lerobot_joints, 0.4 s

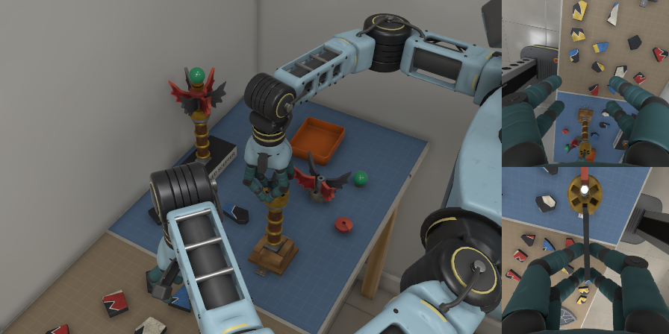R joints 89 13 -87 89 -91 93 62, 444 22 304, 0 0 -100, -97 -25 0, 1, tips 19 -7 130, 19 10 130, -19 7 131, -19 -4 131. L joints 112 78 -98 117 -80 99 48, 403 330 370, 0 0 -100, 99 15 0, 56, tips 18 36 131, 19 -36 131, -19 -36 131, -19 36 131. Torso joints 785. Base. Camera 75 723 1107, 37 -63 -68, -87 -50 0
{"right_j1.pos": 89.2, "right_j2.pos": 12.6, "right_j3.pos": -86.6, "right_j4.pos": 89.3, "right_j5.pos": -90.9, "right_j6.pos": 93.1, "right_j7.pos": 62.5, "right_grip.pos": 1, "right_thumb_x.pos": 18.8, "right_thumb_y.pos": -7.3, "right_thumb_z.pos": 130.2, "right_index_x.pos": 18.6, "right_index_y.pos": 10.1, "right_index_z.pos": 130.4, "right_middle_x.pos": -18.6, "right_middle_y.pos": 7.3, "right_middle_z.pos": 130.7, "right_ring_x.pos": -18.6, "right_ring_y.pos": -3.8, "right_ring_z.pos": 130.8, "left_j1.pos": 111.5, "left_j2.pos": 77.9, "left_j3.pos": -98.4, "left_j4.pos": 117.0, "left_j5.pos": -80.2, "left_j6.pos": 99.1, "left_j7.pos": 48.3, "left_grip.pos": 50, "left_thumb_x.pos": 18.3, "left_thumb_y.pos": 36.0, "left_thumb_z.pos": 130.8, "left_index_x.pos": 18.6, "left_index_y.pos": -36.0, "left_index_z.pos": 131.3, "left_middle_x.pos": -18.6, "left_middle_y.pos": -36.0, "left_middle_z.pos": 130.9, "left_ring_x.pos": -18.6, "left_ring_y.pos": 36.1, "left_ring_z.pos": 131.1, "t1.pos": 785.1, "forward.pos": 0.0, "left.pos": 0.0, "turn_left.pos": 0.0}

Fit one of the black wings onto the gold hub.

{"right_j1.pos": 88.2, "right_j2.pos": 13.3, "right_j3.pos": -87.4, "right_j4.pos": 89.6, "right_j5.pos": -91.8, "right_j6.pos": 92.1, "right_j7.pos": 61.6, "right_grip.pos": 0, "right_thumb_x.pos": 18.8, "right_thumb_y.pos": -0.3, "right_thumb_z.pos": 127.2, "right_index_x.pos": 18.6, "right_index_y.pos": -1.1, "right_index_z.pos": 125.3, "right_middle_x.pos": -18.6, "right_middle_y.pos": -5.1, "right_middle_z.pos": 124.6, "right_ring_x.pos": -18.6, "right_ring_y.pos": 9.4, "right_ring_z.pos": 124.5, "left_j1.pos": 111.5, "left_j2.pos": 77.8, "left_j3.pos": -98.4, "left_j4.pos": 117.0, "left_j5.pos": -80.2, "left_j6.pos": 99.1, "left_j7.pos": 48.3, "left_grip.pos": 50, "left_thumb_x.pos": 18.3, "left_thumb_y.pos": 36.8, "left_thumb_z.pos": 130.7, "left_index_x.pos": 18.6, "left_index_y.pos": -36.8, "left_index_z.pos": 130.8, "left_middle_x.pos": -18.6, "left_middle_y.pos": -35.2, "left_middle_z.pos": 131.0, "left_ring_x.pos": -18.6, "left_ring_y.pos": 35.3, "left_ring_z.pos": 131.3, "t1.pos": 785.1, "forward.pos": 0.1, "left.pos": -0.1, "turn_left.pos": 0.0}
